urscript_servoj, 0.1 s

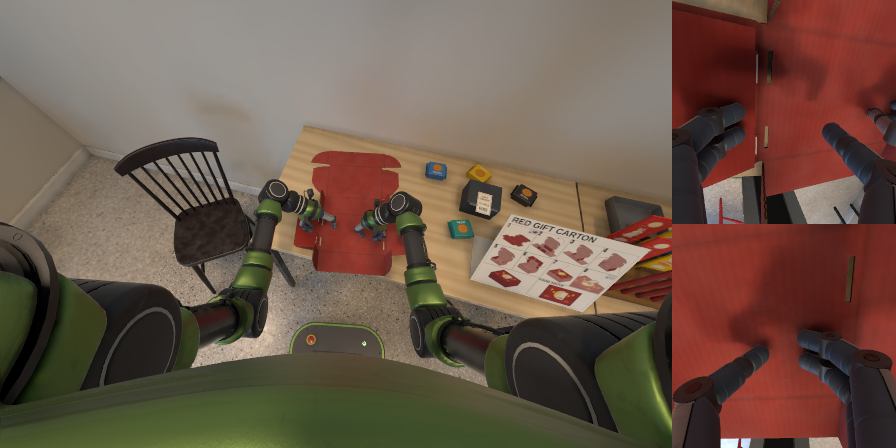R joints -7 5 83 42 -84 95, 492 -91 820, 0 5 -100, -1 -100 -5, 25, tips 0 -22 145, 12 20 147, -12 20 147. L joints 0 7 82 58 -89 89, 502 83 851, -1 -31 -95, -1 -95 31, 69, tips 0 44 146, 12 -42 147, -12 -43 146. Torso joints 715. Base. Camera 93 5 1700, 45 3 -90, 7 -100 0
servoj([-0.1186, 0.0919, 1.4532, 0.7413, -1.4611, 1.6505]) # right
rq_move(204) # right
set_thumb([0.000, -0.022, 0.145]) # right
set_index([0.012, 0.020, 0.147]) # right
set_middle([-0.012, 0.020, 0.147]) # right
servoj([-0.0061, 0.1187, 1.4253, 1.0107, -1.5620, 1.5464]) # left
rq_move(115) # left
set_thumb([0.000, 0.044, 0.146]) # left
set_index([0.012, -0.042, 0.147]) # left
set_middle([-0.012, -0.043, 0.146]) # left
set_torso([0.715])
set_base([0.000, 0.000, 0.0000])

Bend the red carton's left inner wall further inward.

servoj([-0.1143, 0.0918, 1.4349, 0.7504, -1.4511, 1.6328]) # right
rq_move(195) # right
set_index([0.012, 0.025, 0.148]) # right
set_middle([-0.012, 0.024, 0.149]) # right
servoj([-0.0198, 0.1102, 1.5339, 0.9675, -1.6040, 1.6334]) # left
rq_move(113) # left
set_index([0.012, -0.043, 0.147]) # left
set_base([0.000, 0.000, 0.0003])
